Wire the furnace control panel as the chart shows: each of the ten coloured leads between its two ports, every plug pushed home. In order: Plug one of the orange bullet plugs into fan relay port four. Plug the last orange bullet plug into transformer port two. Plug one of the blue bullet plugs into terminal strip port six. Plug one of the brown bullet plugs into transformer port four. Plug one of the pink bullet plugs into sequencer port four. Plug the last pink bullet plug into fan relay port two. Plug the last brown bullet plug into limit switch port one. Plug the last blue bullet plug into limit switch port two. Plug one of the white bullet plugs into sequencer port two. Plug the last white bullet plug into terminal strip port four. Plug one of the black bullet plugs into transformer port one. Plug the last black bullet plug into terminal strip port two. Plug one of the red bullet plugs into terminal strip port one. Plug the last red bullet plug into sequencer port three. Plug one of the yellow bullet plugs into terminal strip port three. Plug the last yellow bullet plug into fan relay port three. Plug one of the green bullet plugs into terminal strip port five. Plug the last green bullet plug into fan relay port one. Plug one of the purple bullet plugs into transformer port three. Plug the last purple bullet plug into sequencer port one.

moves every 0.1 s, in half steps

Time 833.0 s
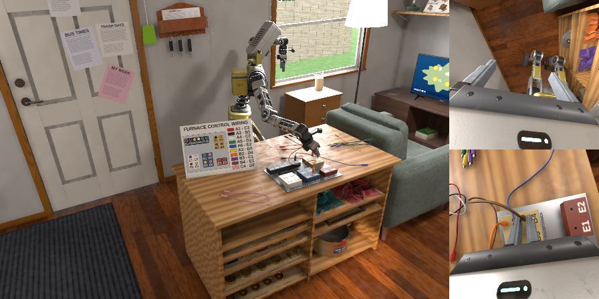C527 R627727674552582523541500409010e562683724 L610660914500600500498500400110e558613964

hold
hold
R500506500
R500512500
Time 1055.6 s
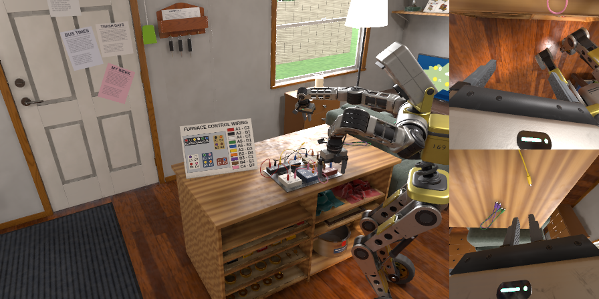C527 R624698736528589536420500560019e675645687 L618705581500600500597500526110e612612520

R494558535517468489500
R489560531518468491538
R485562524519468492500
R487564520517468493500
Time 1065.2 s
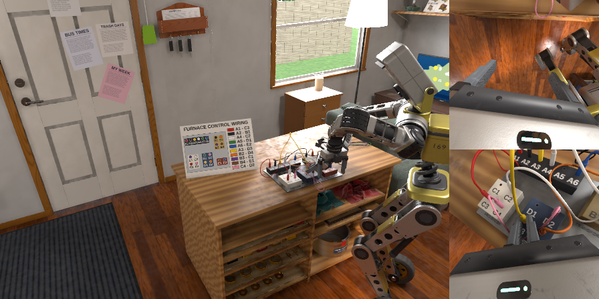C527 R602730633434570526537500593011e674673679 L618705581500600500597500526110e612611520

R500522500
R501528502
R501534502
R501528502
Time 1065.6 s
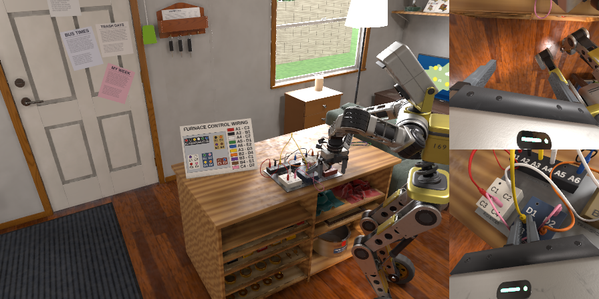C527 R602732633432569526537500593011e675675678 L618705580499600500597501526110e612611520

hold
R501520502
R501512502
R500510500
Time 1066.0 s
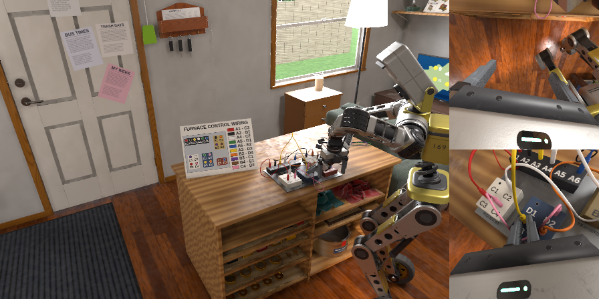C527 R602732633433569526537500593010e675675678 L618705580500600500597500526110e612612520

hold
hold
hold
R500502500500500500500
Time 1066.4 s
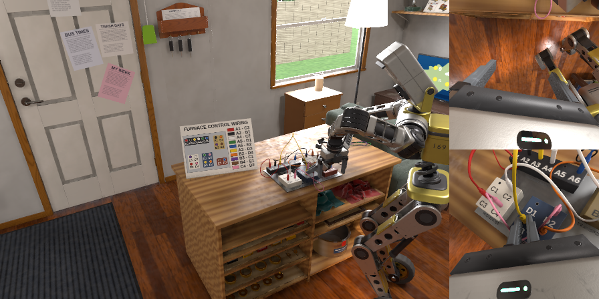C527 R602732633433569526537500593010e675674678 L618705580500600500597500526110e612611520

hold
hold
hold
R500500500
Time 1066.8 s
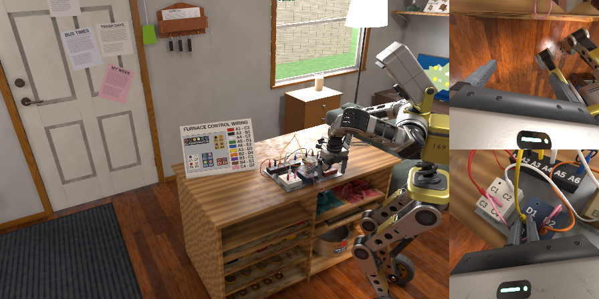C527 R602732633433569526537500593010e675675678 L618705581500600500597500526110e612611520

hold
hold
hold
hold
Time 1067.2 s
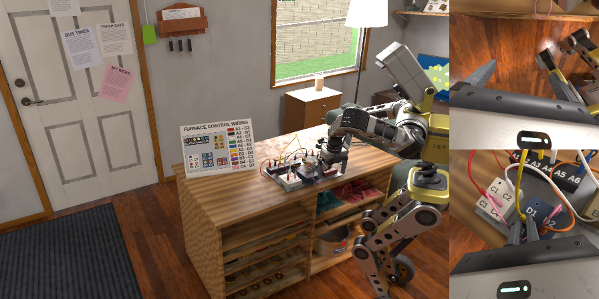C527 R602732633433569526537500593010e675674678 L618705581500600500597500526110e612611520

R500500500500500500514
R500500500500500500509
hold
hold
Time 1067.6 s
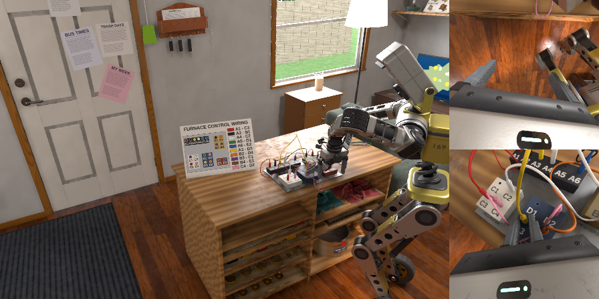C527 R602732633433569526536500593019e675674678 L618705581500600500597500526110e612611520

hold
hold
R506486498499500498500
R517454496498500497500
R522430497492504496500
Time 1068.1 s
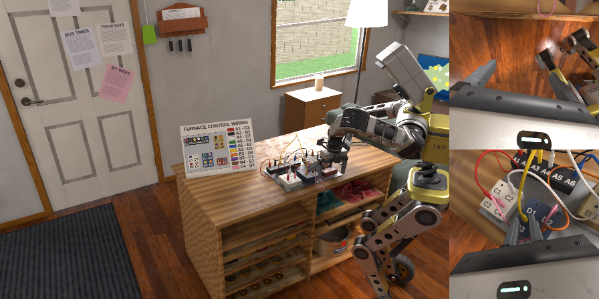C527 R605725633434571525537501593019e675673680 L618705581500600500597500526110e612611520

R516428499482512490500e499466517
R509432503474520486500e497466514
R506432506473522484500
R506434506471522485500
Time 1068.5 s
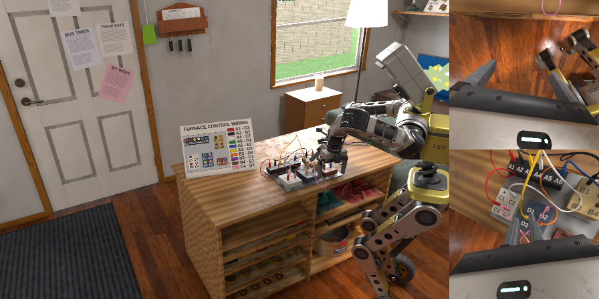C527 R607710633445581520550513586019e675666684 L618705581500600500597500526110e612612520

R504434507471522485500
R504434509471522485500
R506436513471522485500
R508450512478518488500
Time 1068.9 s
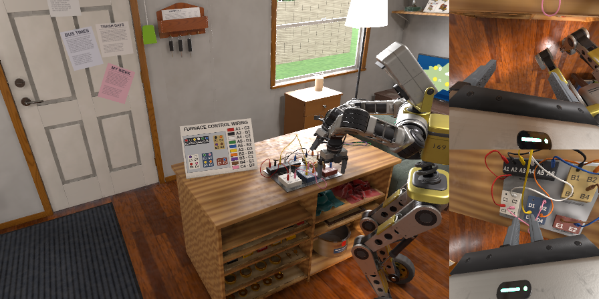C527 R608696635457590509565524572019e676662686 L618705581500600500597500526110e612612520

R504474507488510493500
hold
hold
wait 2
R507478514488510496500e508486512
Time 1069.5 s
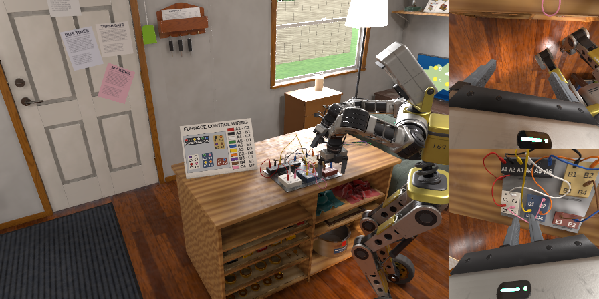C527 R609695636459591508567525570019e676661686 L618705581500600500597500526110e612612520

R515456531476520489500
R524454544471524488500
R529468551472524490500
R532482556473526489500
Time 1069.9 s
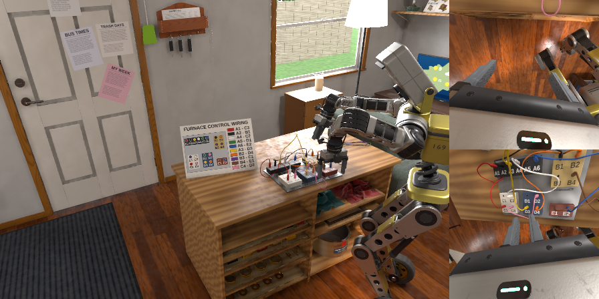C527 R613686644466594496579531552019e682659693 L618705581500600500597500526110e612612520

R534494559473526489500
R535500561473526489500
R535500561475528490500
R535500561475528490500
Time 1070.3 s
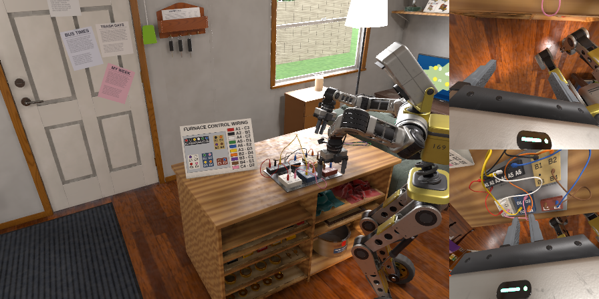C527 R621685657471594483590532528019e694662700 L618705581500600500597500526110e612612520

R536500562475528490500
R537500564476528492500
R536500562477530494500
R536502562477530494500e568498520
